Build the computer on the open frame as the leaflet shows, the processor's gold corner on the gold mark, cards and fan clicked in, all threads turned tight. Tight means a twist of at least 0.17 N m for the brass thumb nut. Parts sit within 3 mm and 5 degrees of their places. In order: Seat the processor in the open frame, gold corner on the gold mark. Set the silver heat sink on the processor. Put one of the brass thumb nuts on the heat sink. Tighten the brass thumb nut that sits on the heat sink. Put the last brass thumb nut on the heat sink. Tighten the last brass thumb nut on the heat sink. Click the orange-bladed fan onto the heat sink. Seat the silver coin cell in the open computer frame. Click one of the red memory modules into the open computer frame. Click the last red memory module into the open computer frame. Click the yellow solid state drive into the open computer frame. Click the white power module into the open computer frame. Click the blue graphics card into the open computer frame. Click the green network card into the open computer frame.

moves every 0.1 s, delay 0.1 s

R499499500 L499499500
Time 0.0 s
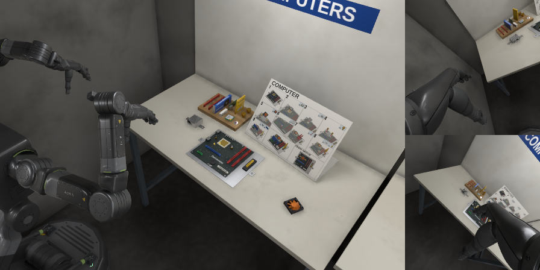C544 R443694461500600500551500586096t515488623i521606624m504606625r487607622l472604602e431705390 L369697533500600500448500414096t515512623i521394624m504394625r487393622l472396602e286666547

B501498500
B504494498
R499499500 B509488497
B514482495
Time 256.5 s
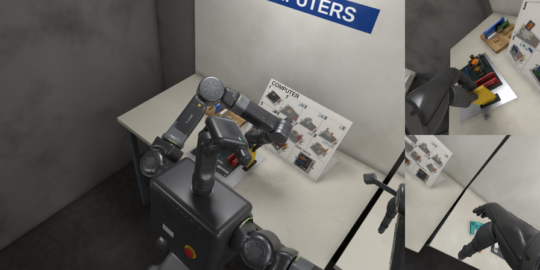C544 R633694374500600500568500573096t515488623i521606624m504606625r487607622l472604602e606705307 L555749490497600506576506435000t514460624i524446626m506445625r490457556l478458551e507674490

L499502500
hold
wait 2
L499504500
L499507499
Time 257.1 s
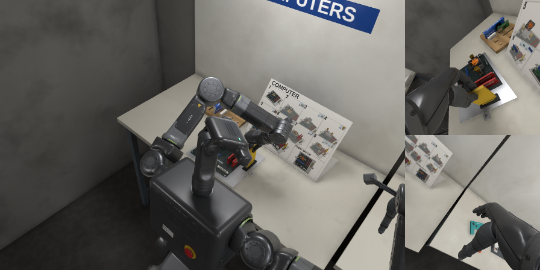C544 R633694373500600500568500573096t515488623i521606624m504606625r487607622l472604602e606705307 L555749490497600506576506435000t514460624i524446626m506445625r490457556l478458551e507674490

L499510499
L499511499
L499512499t509451467i493527486
hold
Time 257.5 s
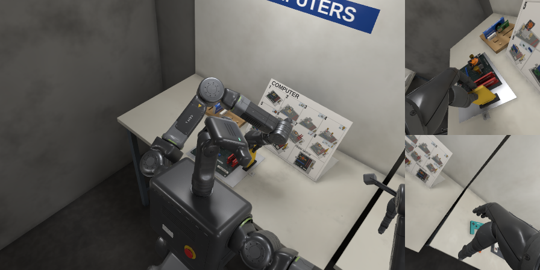C544 R632694373500600500568500573096t515488623i521606624m504606625r487607622l472604602e606705307 L555750490497600507576506435000t514460624i524446626m506445625r490457556l478458551e507674490

hold
L498506500
L498501500t506461478i494521490m499518490
L498501500t501485495i498507497m500506497
L498501500t499500500i499499500m500499500
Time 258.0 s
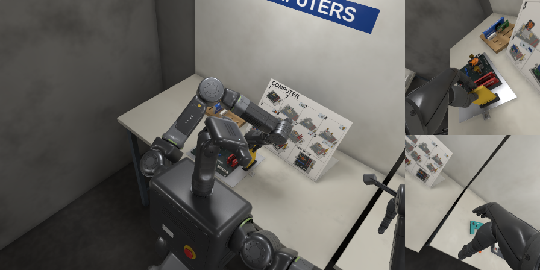C544 R633695373500600500569500573096t515488623i521606624m504606625r487607622l472604602e606706307 L555750490497600506576506435000t515460624i525446626m506445625r490457556l478458551e507674490

Lt500501500i499499500m500499500
Lt500501499i500498500m500499500
Lt500501499i500498500m500498500
Lt500505499i500494499m500494499r500501501l500501501
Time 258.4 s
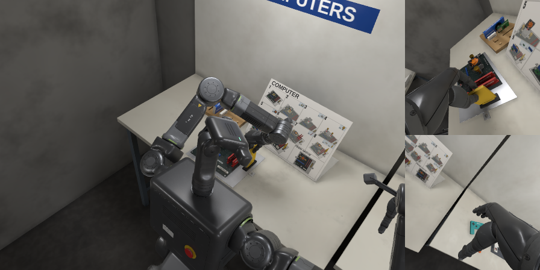C544 R633694373500600500568500573096t515488623i521606624m504606625r487607622l472604602e606705307 L555750490497600506576506435005t515463625i524444626m506443625r490457556l478458551e507674490

Lt500510499i499492499m500490500r500501502
Lt500508500m500493500r500502506l501502505
Lt500503501i500497500m500498501r500501504l501501504
Lm500502500
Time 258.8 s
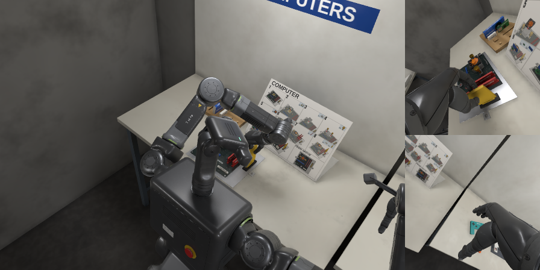C544 R633694374500600500568500573096t515488623i521606624m504606625r487607622l472604602e606705307 L555750490497600506576506435021t515471624i524436625m506434625r490459558l478460553e507674490

Lm500502500r500502503l500500502
Lr500502503
Lr500501503l500500502
Ll500500502
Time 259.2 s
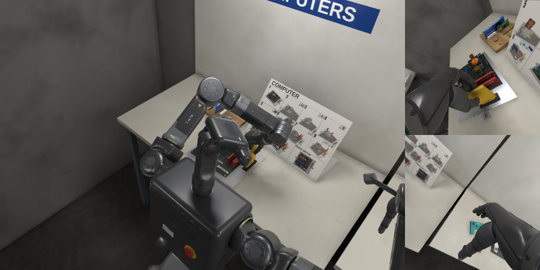C544 R633694374500600500568500573096t515488623i521606624m504606625r487607622l472604602e606705307 L555750490497600506576506435021t515471625i524435625m506436625r490461563l478460557e507674490

Lr500499502
L499493500l500500502
L499481500l501500501
L499471500
L498467500e493483492
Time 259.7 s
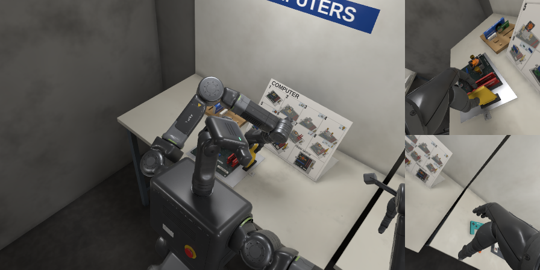C544 R633694374500600500569500573096t515488623i521606624m504606625r487607622l472604602e606705307 L555747490497600506576506435021t515471625i524435625m506436625r490460566l478461559e506673490

L498474500
L498486500
L499496500
hold
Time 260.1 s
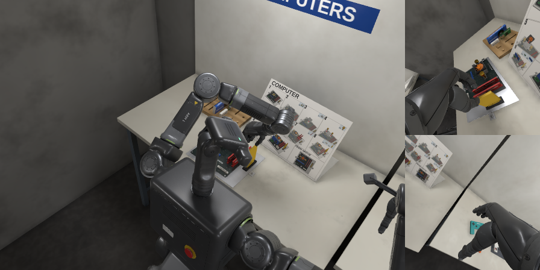C544 R633694373500600500569500573096t515488623i521606624m504606625r487607622l472604602e606706307 L555737490497600506576506435020t515471625i524435625m506436625r490460566l479460559e504668488

hold
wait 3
L498500501
hold
hold
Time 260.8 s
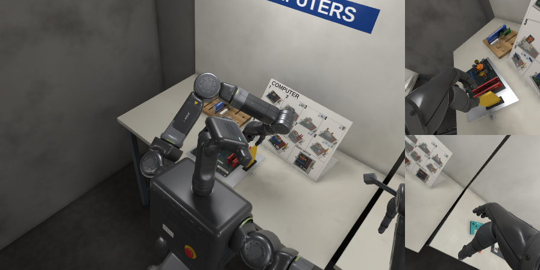C544 R633694374500600500568500573096t515488623i521606624m504606625r487607622l472604602e606706308 L555737490497600506576506435020t515471625i524435625m506436625r490460566l479460559e504668488

hold
hold
B503506500
B508516500
B514528500
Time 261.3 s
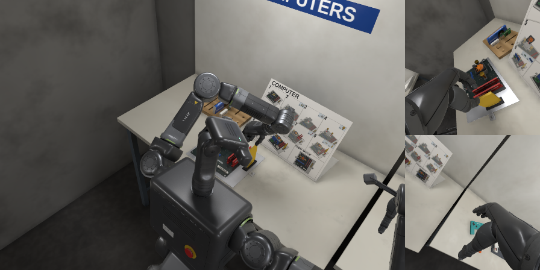C544 R633695374500600501569500573096t515488623i521606624m504606625r487607622l472604602e606706308 L555737491497600506575507435020t515471625i524435625m506436625r490460566l479460559e503668489

B518539500
B523547501
L499500502 B526554501
B528558500
